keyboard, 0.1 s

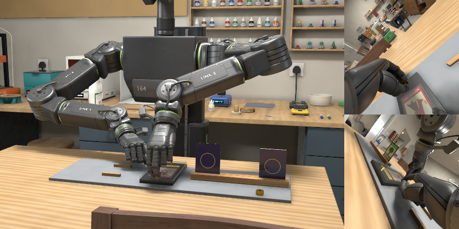R -80 349 1118, 20 89 -41, 38 -45 -81, 0, tips 28 65 79, 24 93 102, 4 34 54, -8 32 50, -19 31 46. L -38 316 1005, 0 100 0, 25 0 97, 9, tips 14 -28 104, 20 -48 105, 5 -51 105, -8 -33 51, -18 -33 46. Base. Camera 354, 0 17 99, 100 0 0

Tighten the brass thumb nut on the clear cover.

L> w1 e10 x9 thumb 0 -1 0 little -1 0 -1
